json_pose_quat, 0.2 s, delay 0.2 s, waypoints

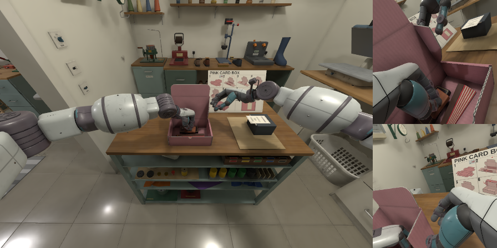R 829 -164 997, -10 77 -64, 99 12 0, 33, tips 22 30 154, 30 84 155, 6 84 155. L 780 -16 871, 5 -9 -99, -82 57 -9, 0, tips 19 -57 150, 31 -62 154, 5 -62 153. Base. Head 0 40. Camera 230 -1 1364, 77 0 -64, 0 -100 0
{"right": {"position": [0.829, -0.164, 0.997], "rotation": [0.320, -0.601, -0.677, -0.281], "gripper": 0.033, "thumb": [0.022, 0.030, 0.154], "index": [0.030, 0.084, 0.155], "middle": [0.006, 0.084, 0.155]}, "left": {"position": [0.780, -0.016, 0.871], "rotation": [0.001, 0.463, -0.885, 0.051], "gripper": 0.000, "thumb": [0.019, -0.057, 0.150], "index": [0.031, -0.062, 0.154], "middle": [0.005, -0.062, 0.153]}, "base": [0.000, 0.000, 0.000], "head": [0.000, 0.699]}

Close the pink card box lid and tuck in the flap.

{"right": {"position": [0.829, -0.184, 1.077], "rotation": [0.230, -0.648, -0.696, -0.207], "gripper": 0.032, "thumb": [0.021, 0.031, 0.154], "middle": [0.006, 0.083, 0.155]}, "left": {"position": [0.778, -0.012, 0.861], "rotation": [-0.045, 0.425, -0.901, 0.075], "thumb": [0.025, -0.083, 0.137], "index": [0.029, -0.042, 0.144], "middle": [0.006, -0.053, 0.148]}, "base": [0.000, 0.000, -0.001]}
